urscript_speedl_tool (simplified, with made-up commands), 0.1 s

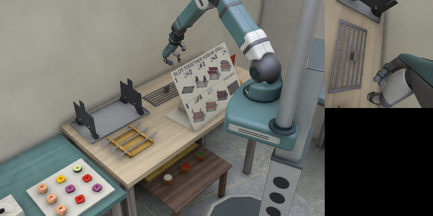R 48 870 1624, 41 85 34, -91 39 12, 24, tips 15 27 124, 21 66 125, 4 66 125. Base. Camera 1042, -1 59 81, 100 2 0

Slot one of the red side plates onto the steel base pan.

speedl(in_tool([-0.145, -0.132, 0.179, 0.10, 0.46, 0.64]), a=5)
rq_move(190)
set_thumb([0.000, 0.000, 0.000])
set_index([0.000, 0.000, 0.000])
set_middle([0.000, 0.000, 0.000])
set_base([0.000, 0.000, 0.00])
